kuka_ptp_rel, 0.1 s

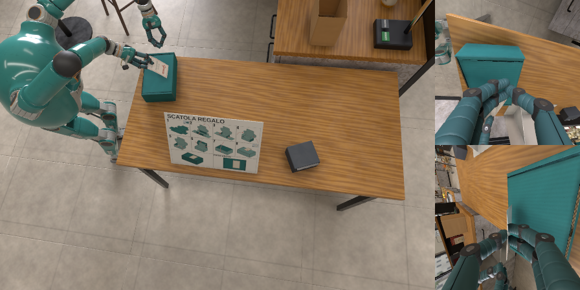R joints 144 29 -115 110 -114 67 125, 534 21 171, 74 -8 -67, -66 5 -75, 0, tips 0 -6 145, 12 7 145, -12 5 147. L joints 111 64 -86 85 -62 64 37, 585 129 169, 11 -41 -90, 99 -3 13, 0, tips 0 4 145, 12 -4 146, -12 -4 146. Torso joints 438. Base. Camera 885 -874 1364, -5 34 -94, 99 -9 -8

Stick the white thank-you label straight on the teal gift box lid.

R: PTP_REL {A1 -0.74, A2 -1.11, A3 -0.47, A4 0.75, A5 -1.94, A6 1.02, A7 2.59}
L: PTP_REL {A1 0.42, A2 -2.02, A3 -0.82, A4 -0.63, A5 -0.24, A6 -1.04, A7 1.16}
